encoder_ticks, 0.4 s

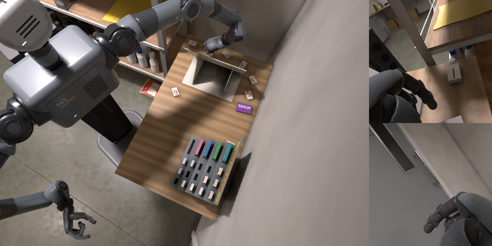R joints 41 83 -122 105 -62 -86 -122, 420 -368 116, 87 44 -21, 47 -87 14, 23, tips 16 19 123, 26 74 125, 6 44 75, -13 40 67. L joints 33 91 -109 47 -38 81 -8, 169 686 49, -12 12 -99, 68 73 1, 25, tips 17 -18 123, 26 -75 125, 6 -44 75, -13 -41 66. Torso joints 780. Base. Camera 614 0 1145, -21 22 -95, 72 69 0
2516,2993,664,3239,1340,1072,665,23,16,19,123,26,74,125,6,44,75,-13,40,67,2427,3079,813,2583,1615,2969,1955,25,17,-18,123,26,-75,125,6,-44,75,-13,-41,66,780,0,0,2048

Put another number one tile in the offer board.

2516,2993,664,3239,1340,1072,664,24,16,19,123,25,74,125,6,44,74,-13,40,67,2421,3069,814,2573,1620,2966,1952,25,16,-19,123,26,-74,125,6,-44,75,-13,-41,67,780,0,0,2048
